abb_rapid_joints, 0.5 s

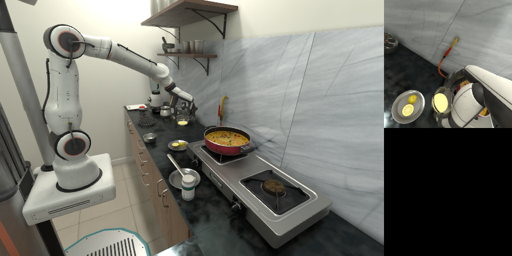R joints -20 4 110 -36 40 32, 623 174 257, 1 2 -100, 100 -8 1, 75, tips 21 17 177, 34 114 178, 9 113 178, -14 60 79, -31 59 72. Torso joints 522. Camera 199 -756 611, 43 82 -39, 89 -46 2
MoveAbsJ [-20.5,3.6,109.5,-35.9,40.2,31.9], vmax, fine, tool0;
g_MoveTo 75.2;
Set_thumb [21.4,17.1,176.5];
Set_index [33.5,113.9,178.4];
Set_middle [8.5,113.2,177.9];
Set_ring [-14.2,59.9,79.5];
Set_little [-31.3,59.4,71.9];
Set_torso [522.0];

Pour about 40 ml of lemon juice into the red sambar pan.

MoveAbsJ [-34.8,4.2,113.0,-48.0,44.1,52.3], vmax, fine, tool0;
g_MoveTo 60.5;
Set_thumb [21.6,32.6,174.6];
Set_index [32.8,105.2,177.1];
Set_middle [8.6,105.5,175.9];
Set_ring [-14.4,60.2,79.3];
Set_little [-30.8,59.4,71.7];
